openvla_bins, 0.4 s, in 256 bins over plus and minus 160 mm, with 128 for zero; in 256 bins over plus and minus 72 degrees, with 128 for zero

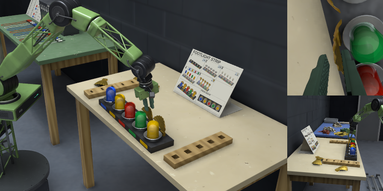R 30 70 1750, 13 85 52, -82 38 -42, 22. Base. Camera 959, 0 -90 -44

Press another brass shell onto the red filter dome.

127 91 109 128 128 128 54 128 128 128
